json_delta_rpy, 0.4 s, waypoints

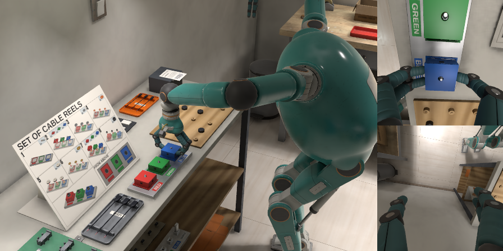R 334 -508 275, 0 0 -100, 0 100 0, 126, tips 0 -75 146, 12 74 147, -12 74 147. L 486 384 32, 1 -1 -100, 98 -20 1, 49, tips 0 35 133, 12 -32 131, -12 -32 131. Base. Camera 58 1808 1058, 21 -82 -53, -97 -25 0

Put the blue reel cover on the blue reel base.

{"right": {"position": {"x": 0.0, "y": -0.1, "z": 0.0}}, "left": {"position": {"x": 0.1, "y": -0.5, "z": -3.9}, "rotation": {"roll": 0.5, "pitch": 0.1, "yaw": 0.0}, "grip": 0.41, "thumb": {"thumb_x": 0.0, "thumb_y": 1.7, "thumb_z": 1.4}, "index": {"index_x": 0.0, "index_y": -1.8, "index_z": 2.3}, "middle": {"middle_x": 0.0, "middle_y": -1.8, "middle_z": 2.3}}, "base": {"forward": -0.1, "left": 0.1, "turn_left": 0.0}}
